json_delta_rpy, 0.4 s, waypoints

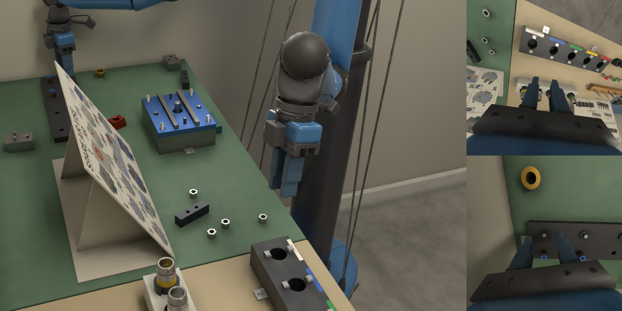R 507 -463 913, 0 0 -100, -8 100 0, 45. L 366 483 1104, 20 18 -96, -2 98 18, 24. Base. Camera 829 1117 1711, -41 -71 -58, -88 47 4

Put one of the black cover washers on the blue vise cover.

{"right": {"position": {"x": -1.3, "y": -0.1, "z": -23.5}, "rotation": {"roll": 0.0, "pitch": 0.1, "yaw": 0.0}}, "left": {"position": {"x": -0.1, "y": 0.2, "z": 0.0}}, "base": {"forward": 0.1, "left": 0.0, "turn_left": 0.0}}
